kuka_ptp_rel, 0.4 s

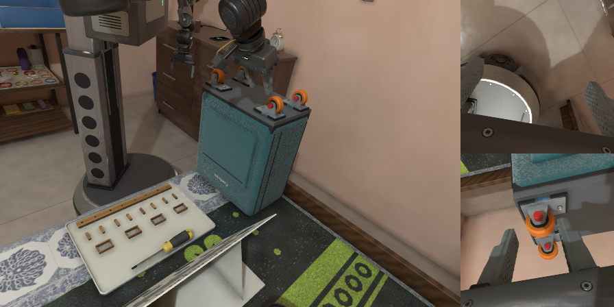R joints 97 71 -85 111 -68 10 85, 525 -380 987, 36 40 -84, -75 66 -1, 44. L joints 54 96 -122 122 -25 -26 11, 130 525 673, 0 -1 -100, 100 4 0, 110. Torso joints 674. Base. Camera 462 -1063 1217, 2 83 -55, 99 7 15

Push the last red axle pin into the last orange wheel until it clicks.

R: PTP_REL {A1 2.47, A2 0.88, A3 1.42, A4 0.26, A5 -3.95, A6 2.34, A7 0.25}
L: PTP_REL {A1 0.01, A2 0.01, A3 0.02, A4 0.07, A5 -0.04, A6 -0.07, A7 0.03}
